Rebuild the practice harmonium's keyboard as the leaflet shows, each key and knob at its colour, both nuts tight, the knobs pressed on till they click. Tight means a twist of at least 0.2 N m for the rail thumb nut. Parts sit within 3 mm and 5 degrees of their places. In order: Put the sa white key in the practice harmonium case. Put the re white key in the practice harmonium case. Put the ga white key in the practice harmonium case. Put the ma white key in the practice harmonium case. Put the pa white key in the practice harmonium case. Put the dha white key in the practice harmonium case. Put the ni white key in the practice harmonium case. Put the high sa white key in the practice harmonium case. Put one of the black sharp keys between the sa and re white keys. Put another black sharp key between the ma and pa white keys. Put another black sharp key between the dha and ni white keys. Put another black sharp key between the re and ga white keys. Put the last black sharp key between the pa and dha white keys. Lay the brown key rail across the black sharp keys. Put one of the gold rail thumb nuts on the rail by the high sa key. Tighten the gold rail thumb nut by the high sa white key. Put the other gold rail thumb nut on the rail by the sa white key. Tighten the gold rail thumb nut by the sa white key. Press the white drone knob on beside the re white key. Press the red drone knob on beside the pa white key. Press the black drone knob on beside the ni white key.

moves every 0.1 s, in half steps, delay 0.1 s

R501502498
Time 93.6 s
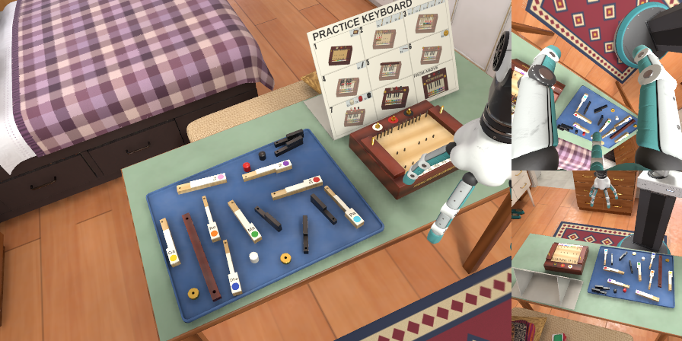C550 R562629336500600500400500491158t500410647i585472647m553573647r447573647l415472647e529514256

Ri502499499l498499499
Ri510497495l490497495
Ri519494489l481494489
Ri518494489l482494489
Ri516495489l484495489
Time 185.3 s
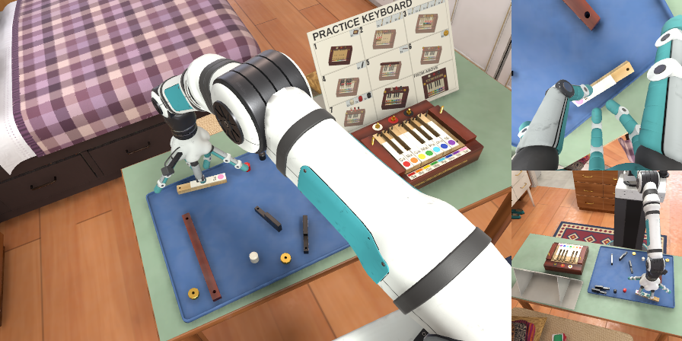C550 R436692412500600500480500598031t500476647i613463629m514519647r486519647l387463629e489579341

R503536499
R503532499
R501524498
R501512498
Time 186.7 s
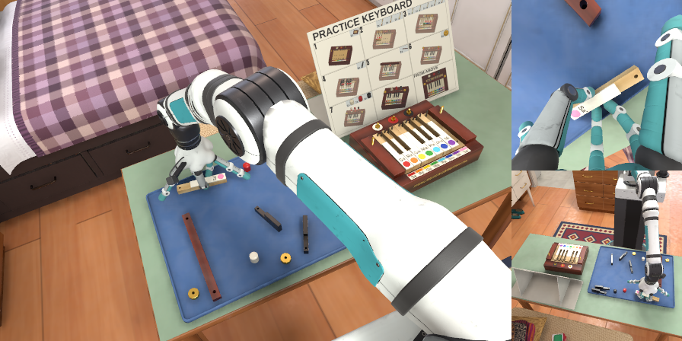C550 R436699412500600500480500598022t500481648i613463629m511515648r489515648l387463629e489584342

Rt500507496i495502505m497496497r503495496l505501505
R503498499t500508496i493503506m497495497l506502505
R503480499i494502506l506502505
R504458500i494502505m498495498r502495498l506502505
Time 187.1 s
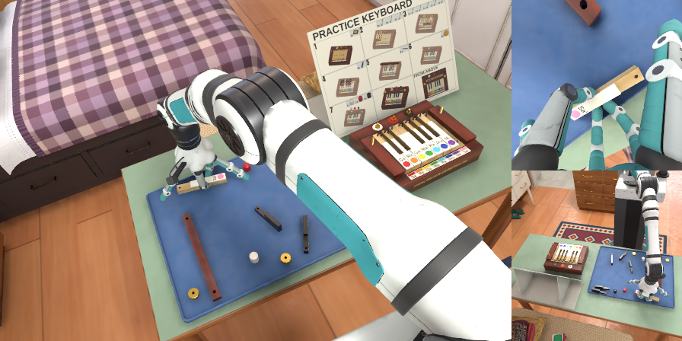C550 R437699412500600500480500598020t500482647i608465634m510515646r490515646l392465633e489583342

R525444501499504502500i494502505m499495498l506502505
R550440504499512502500i494502505l506502504
R583452507500520500500i496501502l506502504
R608466510500526500500i499500500r501495498
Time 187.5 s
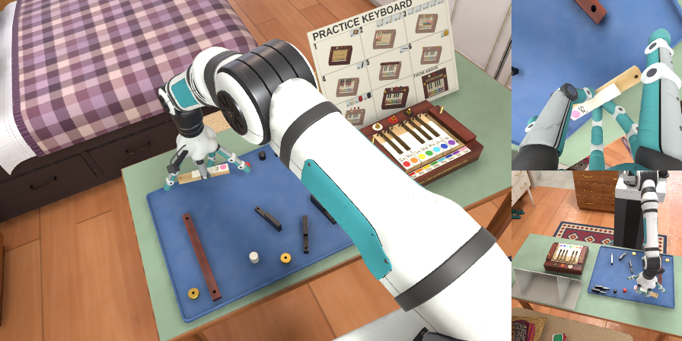C550 R444687413499600500486500599020t500482647i602467639m510515646r490515647l399467639e495569342

R619474510500528500500l505502503
R619476510498528499500i496501502
R620478511498530499500
R620478511500530500500i494502504m499495498r501494498l503501502
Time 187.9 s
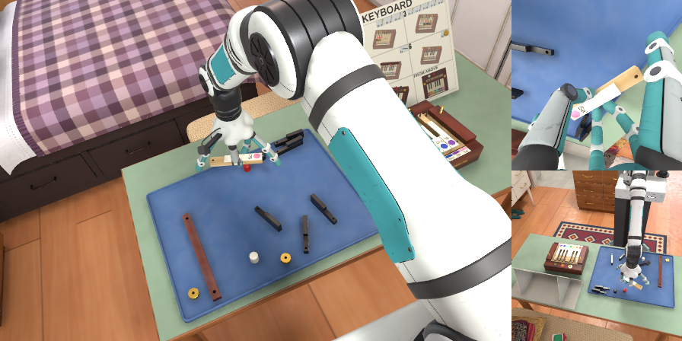C550 R470681415499600500508500600020t500482647i599468640m510515646r490515647l404469642e508556343

R621480509500528500500
R620482511501528498500
R620486511499530497500
R620488511498530499500
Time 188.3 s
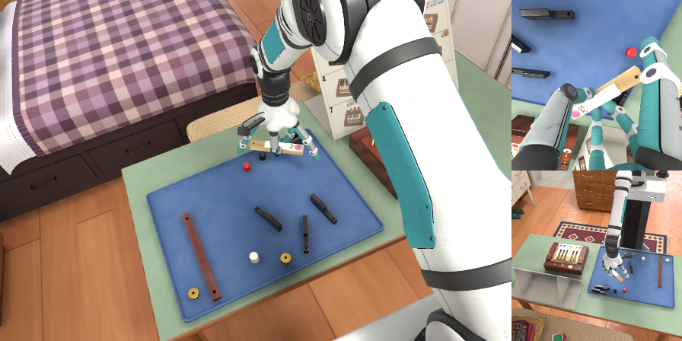C550 R496677418499600500530500595020t500482647i595469643m510515646r490515647l406470643e521549343

R620488511500528500500
R620490511501528498500
R620490511501530498500
R620492511500530500500
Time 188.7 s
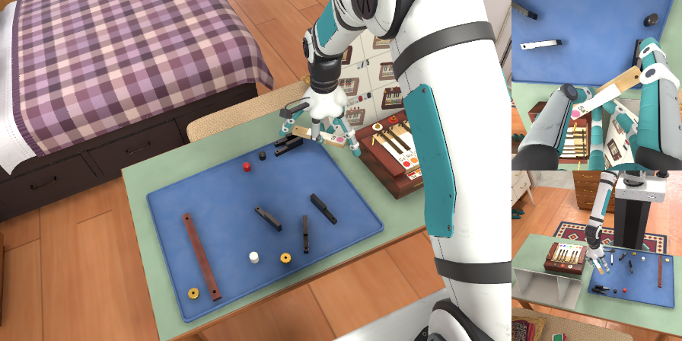C550 R523674421499600500551500586020t500482647i594469643m510515646r490515647l406470643e535546344

R621494509500530500500m500494498r500494498
R621496509501528498500
R619498510501528498500
R619498510500530500500
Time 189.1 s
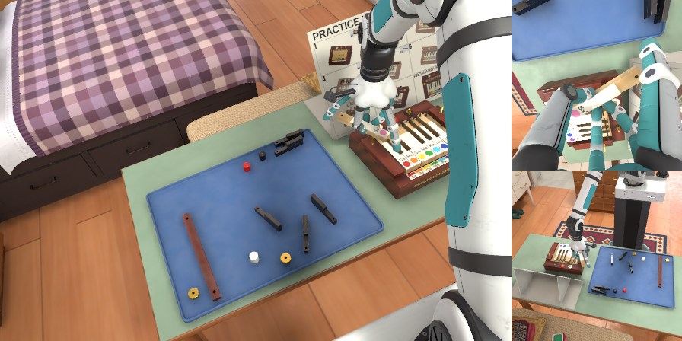C550 R547673423499600501567500574020t500482647i594469643m511515647r489515647l406470643e544546344

R620502511500530500500
R620504511501528498500
R617504509501528498500
R609504508501526498500
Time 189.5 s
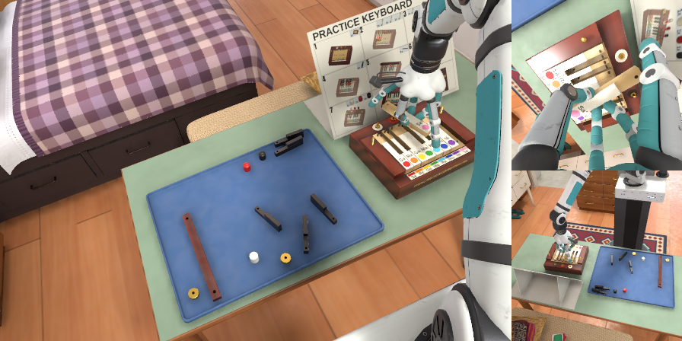C550 R577673426499600501583500555020t500482647i594469643m511515647r489515647l406470643e560552345

R588512506500522500500
R565518504500516500500
R536524501501508498500
R513528501501504498500
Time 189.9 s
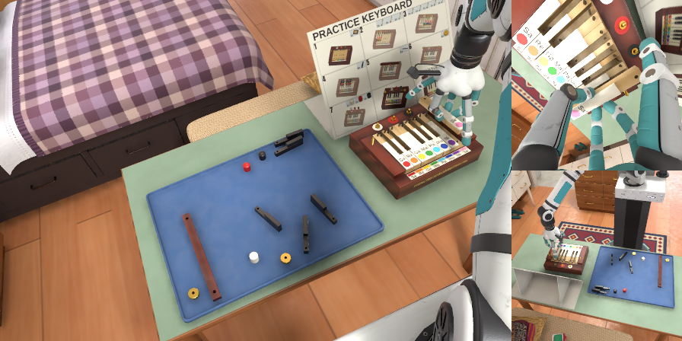C550 R594676428499600500591501542020t500482647i594469643m511515647r489515647l406470643e567558347

R503520499
hold
hold
hold
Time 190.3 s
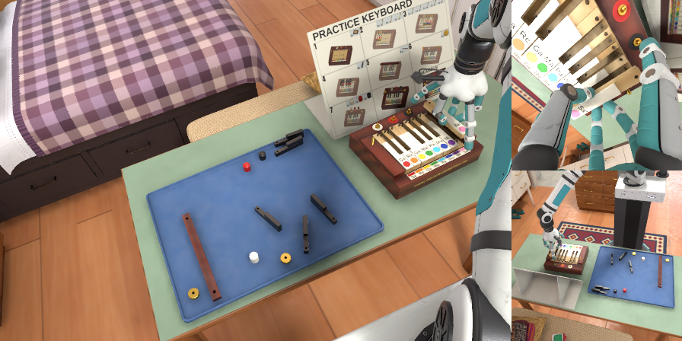C550 R595679428500600501591500541020t500482647i594469643m511515647r489515647l406470643e568560348

Rm501495498
hold
R499502497
R497502497
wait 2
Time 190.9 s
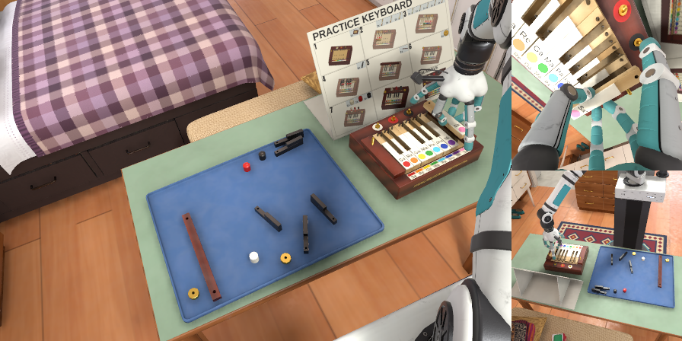C550 R595679428500600501591500541020t500482647i594469643m511515646r490515647l406470643e568560348

hold
R501504498497500501500
R501508498493500502500
R501510498
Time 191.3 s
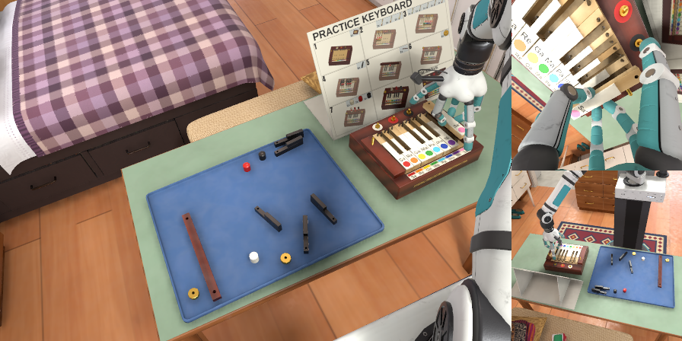C550 R595680428499600498591502541020t500482647i594469643m511515646r490515647l406470643e568562349

R499508497
R499510497
R499518497502500501500
R501520498504500501500
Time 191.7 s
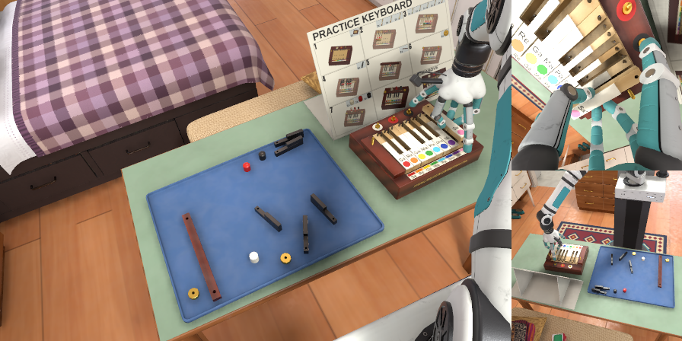C550 R595683428499600498591502541020t500482647i594469643m511515646r489515647l406470643e568563349

R501516496507500503500
R500512496
hold
hold
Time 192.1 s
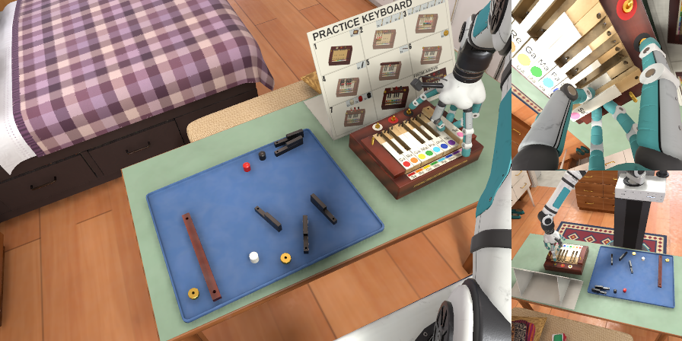C550 R595684428497600501591502541020t500482647i594469643m511515646r489515647l406470643e569563349

R499496497501500498500
R499490497502500494500
R499484497504498491500
R499484497504498489500
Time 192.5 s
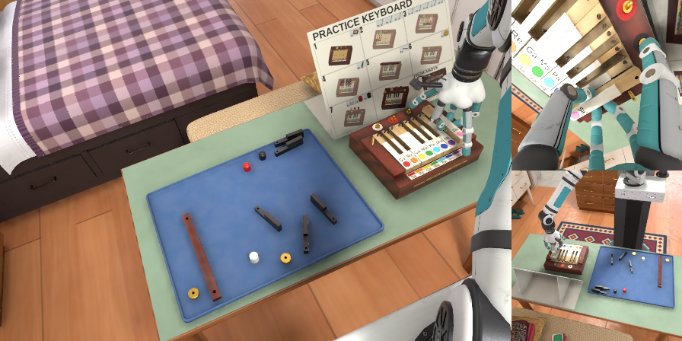C550 R595682427501600502591498542021t500482647i594469643m511515646r489515647l406470643e567560348

R498490499
hold
hold
hold
R501500498498498499500
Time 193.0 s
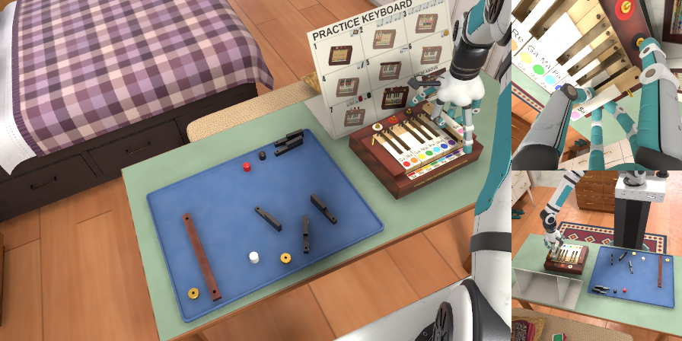C550 R595681428504600504591495542021t500482647i594469643m511515646r489515647l406470643e566559348

R503500499497498501500
R501502498499500502500
R501504498
R499510497504500501500
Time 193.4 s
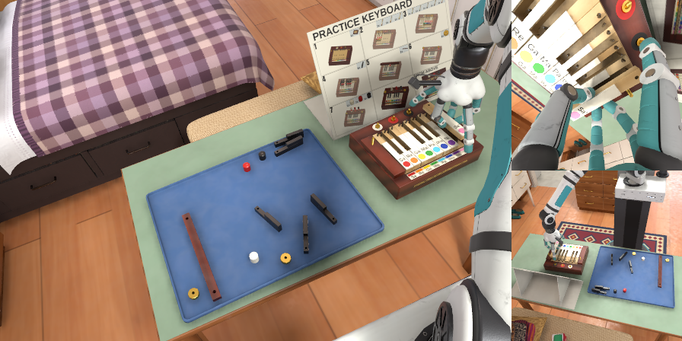C550 R595681428504600502590496542021t500482647i594469643m511515646r489515647l406470643e567559348

R500514496506500502500
R501514496506500502500
R501512498506502502500m500495499r500493497
R501508498
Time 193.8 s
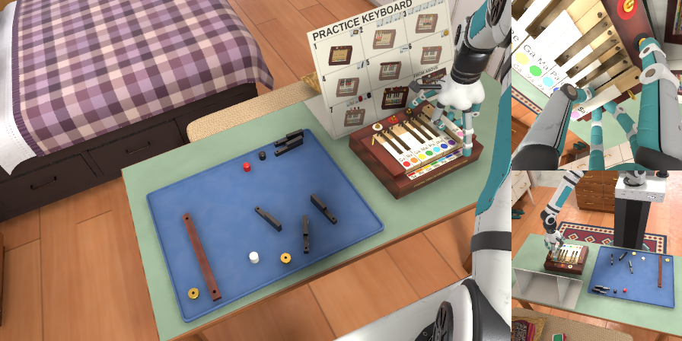C550 R595684428502600506591496542020t500482647i594469643m511515646r489515647l406470643e568560348

R499504497502500501500
hold
hold
Rt500505498m500496499r500495498
